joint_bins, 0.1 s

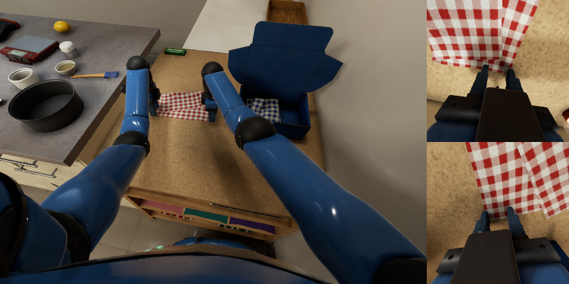R joints -27 63 27 0 -90 -64, 669 79 17, 0 0 -100, 100 0 0, 38. L joints 13 47 59 0 -106 -99, 672 351 17, 0 -1 -100, -100 -7 0, 38. Torso joints 541. Base. Head 7 56. Camera 101 9 655, 55 7 -83, 12 -99 0

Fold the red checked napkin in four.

128 128 126 128 130 128 103 128 128 127 128 129 128 104 128 128 128 128 128 128
